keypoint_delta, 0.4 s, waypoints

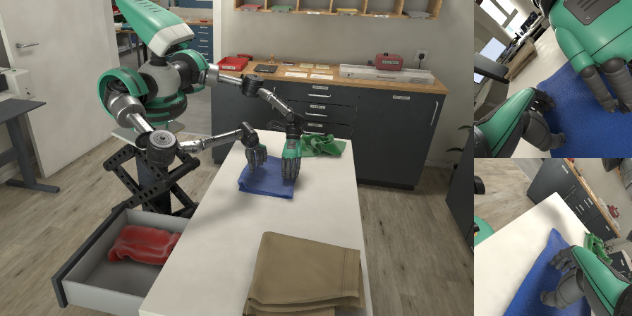R 86 712 1263, 13 99 -6, 24 3 97, 55, tips 15 12 125, 21 82 126, 4 82 125, -12 82 122, -28 85 109. L 220 714 1224, 6 100 -3, 25 2 97, 55, tips 15 -12 124, 21 -82 126, 4 -82 125, -12 -82 122, -28 -84 109. Base. Camera 1520, 1 47 88, 100 -2 0

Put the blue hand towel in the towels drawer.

R500513500499499496501499505t500500500i500500500m500500500r500499500l500500500 L499512499499501496501501505t500500500i500500500m500500500r500500500l500499500 B500500500
